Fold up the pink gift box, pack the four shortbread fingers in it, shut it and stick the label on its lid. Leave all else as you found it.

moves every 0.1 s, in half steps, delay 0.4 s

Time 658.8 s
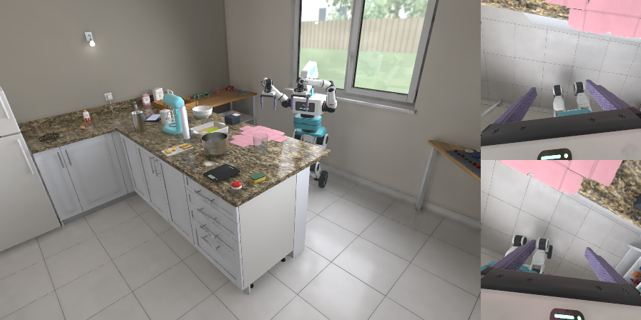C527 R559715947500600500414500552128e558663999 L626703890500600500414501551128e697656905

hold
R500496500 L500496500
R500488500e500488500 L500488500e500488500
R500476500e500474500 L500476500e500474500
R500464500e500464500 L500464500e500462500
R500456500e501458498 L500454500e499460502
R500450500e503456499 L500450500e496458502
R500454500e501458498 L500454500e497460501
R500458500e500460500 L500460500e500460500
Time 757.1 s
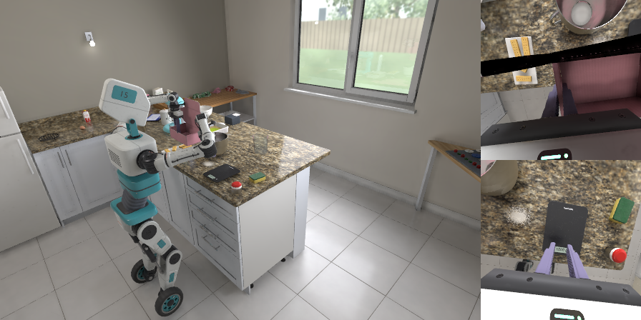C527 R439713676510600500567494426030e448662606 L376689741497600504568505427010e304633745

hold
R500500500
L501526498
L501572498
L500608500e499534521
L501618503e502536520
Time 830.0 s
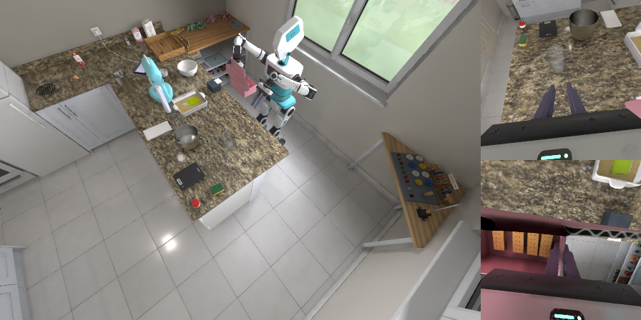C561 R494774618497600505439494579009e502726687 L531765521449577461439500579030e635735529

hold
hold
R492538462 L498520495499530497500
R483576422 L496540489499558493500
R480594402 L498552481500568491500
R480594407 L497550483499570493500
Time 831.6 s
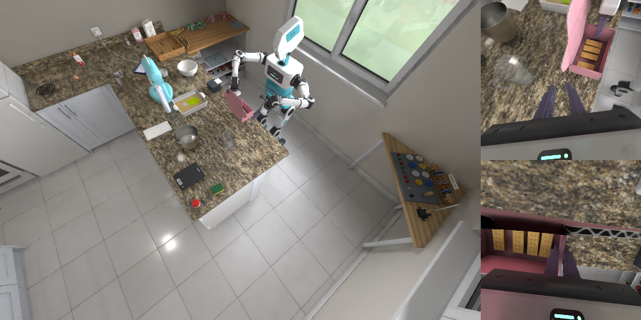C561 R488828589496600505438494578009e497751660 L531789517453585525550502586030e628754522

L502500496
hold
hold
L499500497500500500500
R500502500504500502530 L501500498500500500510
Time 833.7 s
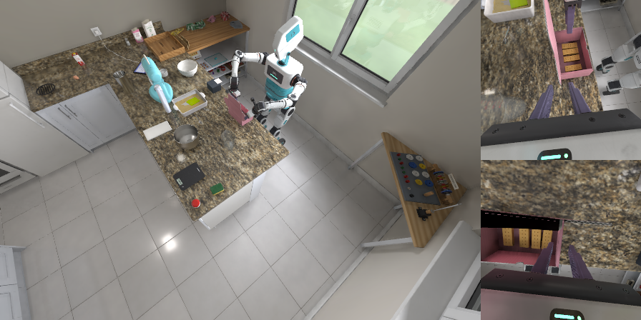C561 R488815590499600504444497583040e498744663 L519797523470587539579500561040e605756529

R470466523494582468500
R453466510494582468500 L500500500
R433464495493582470500
R423476479494576472500
R423502461495566475500
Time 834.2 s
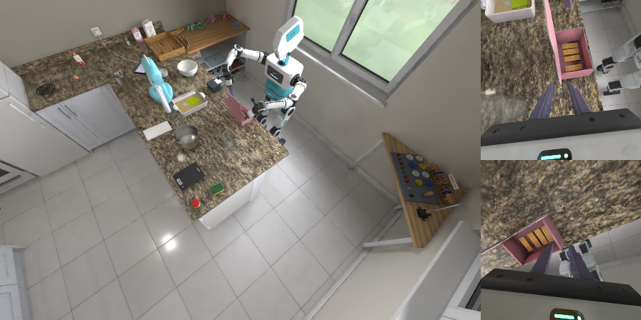C561 R484801599524596488514508599040e494744678 L519797523469587539579500562040e605755529

R444516460497546483500
R473512478498522495500
hold
hold
R500500500
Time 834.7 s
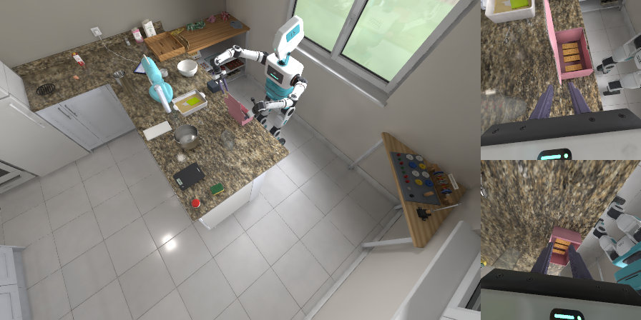C561 R466796594532587463575500566040e492749675 L519797523469587539579500562040e605755529

R505514491500498500500 L496514504
R513538479e500506491 L491538518500498500500
R518552473500498500500e497516492 L488552523
R517548475e496518494 L485552521
R514538480e497514496 L487538518
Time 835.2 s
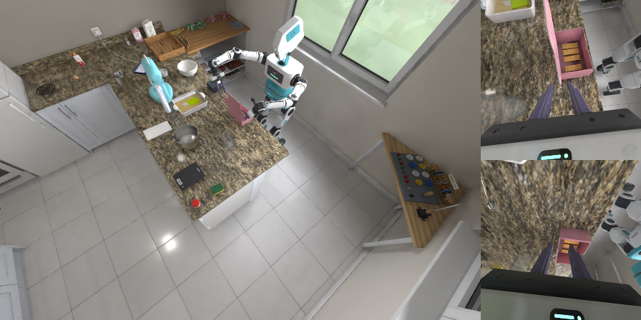C561 R464797593531587461579500562040e492750675 L519797523469587539579500562040e605756529

R510526489e498508499 L491526513
R505514494 L495512506
hold
hold
R500500500 L500500500
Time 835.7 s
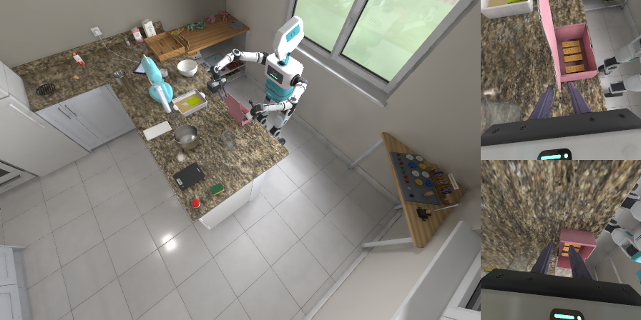C561 R468809587531587461578500563040e492753673 L516809528469587539578500562040e607761528

hold
R500500500500500500460 L500500500500498500461
hold
L501500498
hold
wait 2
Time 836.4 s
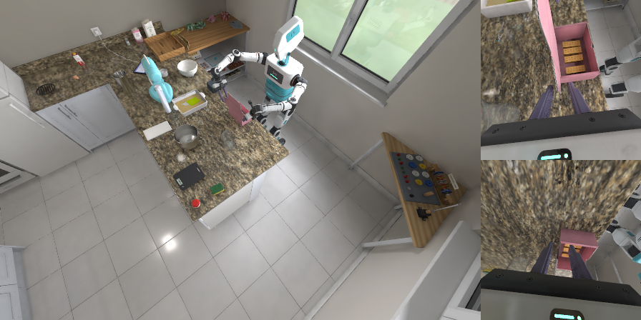C561 R469810586531587461578500562040e492753673 L515810529468587538578500563040e607762528

hold
hold
hold
hold
R508500506500522500500 L508500506500478500500e540494482
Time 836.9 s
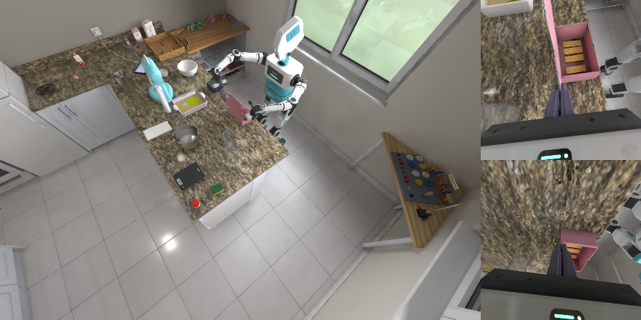C561 R469810586531587461578500562002e492753673 L515810528468587538578500563003e607762528

R517500511500548500500 L515500514500452500500e576490469
R529500514500566500500 L519500525500434500500e590482472
R534500513500574500500 L519500530503426499500e578472483
R535500506500572500500e524434550 L515500532502428501500
R534502504500568500500e533424519 L511500532500432500500
R534502499500566500500e542416492 L506502532502434501500
R532504494497564501500e551412465 L502504532501436503500
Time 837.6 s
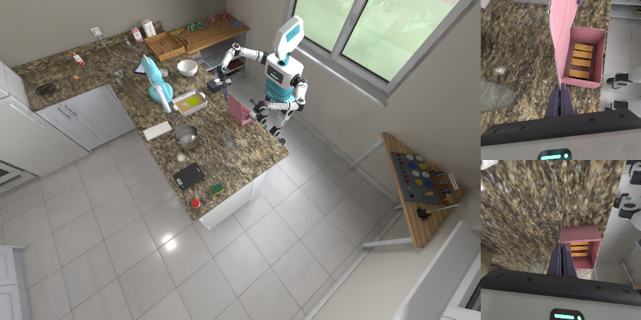C561 R474810588510586451598501522002e492745692 L519810533454586520542501591003e625758522

R530504493496562503500e565410443 L500504531500440504500
R529504492495558502500e575414426 L500506531499444506500e461486511
R525508490491554504500e578430421 L497506528498446508500e450506511
R524508488490552506500e558460426 L494508526499448511500
R522512491487548507500e530490441 L495512524497452514500
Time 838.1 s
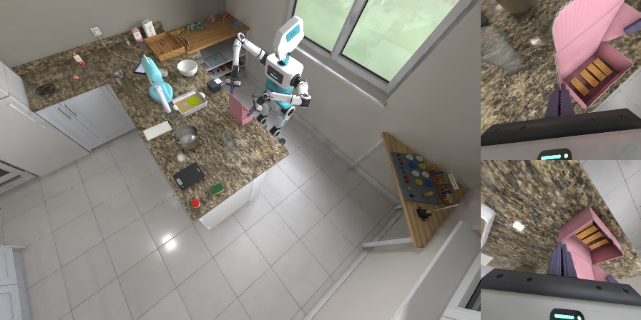C561 R482810588477584451592502461002e505722689 L520810541447584488481502598003e626748524

R521518495482538513500e504512453 L498516521492462521500
R518524500478528522500e480532459 L504522518484474528500
R513530505474516529500e457556460 L509528513477486533500
R510532507472504533500e447576460 L512530508474494534500
R508530506473500531500e451582455 L508528506476498530500
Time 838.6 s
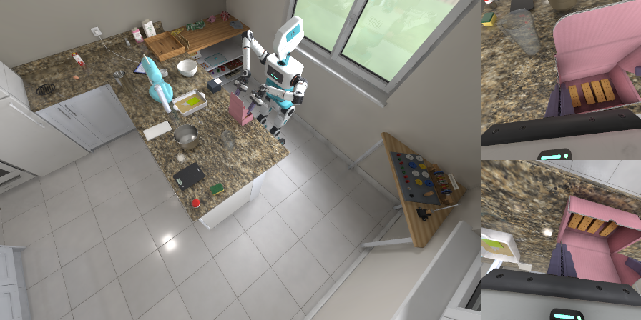C561 R488812586449575458565501424002e517713672 L519812547448575460439500579003e612747529

R505524503479502523500e466574456 L504524504479500523500
R504514500489502512500e481544475 L503512504489500512500
hold
L500500500
hold
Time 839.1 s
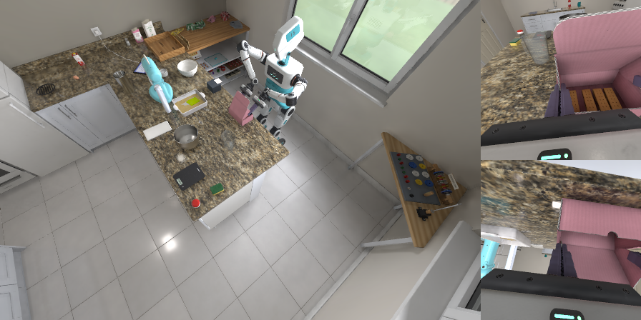C561 R491819588429545445560498420002e506731660 L521819550431545443435498576003e603756531

L498502499501500498540
L498502499501500498540
L500502500500500500540
L500502500500500500540
L498500499501500498540
L498498499501500498524
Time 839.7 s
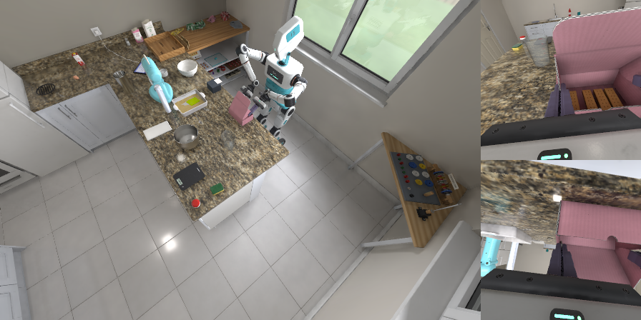C561 R492819587429544445560498420002e506733660 L522819550431544442435498576003e602757531

L500500500500500500500
L500500500
hold
hold
L510494507502502496500
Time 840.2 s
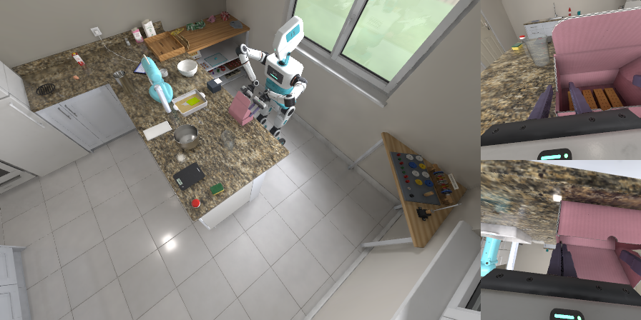C561 R492819587429543445560498420002e506733660 L521819550431544442435498576043e602757531

L539478529510504485500
L563460534516506468500
L566446498516512450500e592442477
L560440465516518441500e615442477
L541434458515528438500e598450489
